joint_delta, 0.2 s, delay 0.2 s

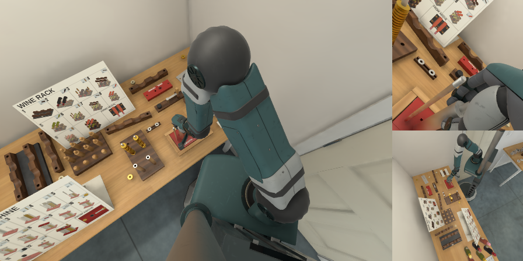R joints -58 43 137 -38 -1, 266 357 144, 2 1 -100, 52 85 2, 17, tips 15 31 125, 24 63 125, 7 64 125. Torso joints 798. Base. Head 18 69. Camera -7 190 924, 34 11 -93, 31 -95 0

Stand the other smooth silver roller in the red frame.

R501511496493499485t501516495i499493498m499493497 B500500500 E499500
